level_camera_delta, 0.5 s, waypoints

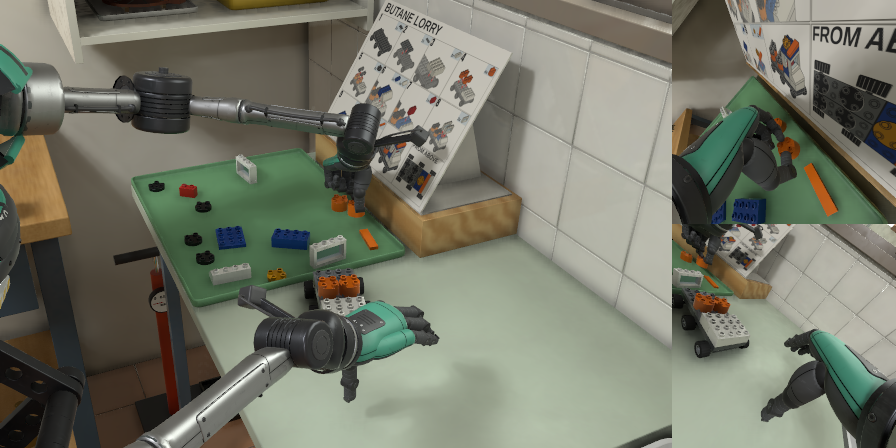R 64 610 726, 21 92 32, 68 -38 63, 96, tips 15 -12 123, 21 106 124, 4 106 125, -13 107 122, -28 104 102. L 42 630 1180, 0 100 0, 18 0 -98, 8, tips 18 -29 106, 18 -61 108, 6 -43 68, -10 -41 61, -21 -40 55. Base. Camera 674, 1 49 87, 100 -1 0

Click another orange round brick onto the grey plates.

R499500500499501500500r500500500 L493476427500564500498t500499499i500502499m500500500r500500500l501501500 B500500500
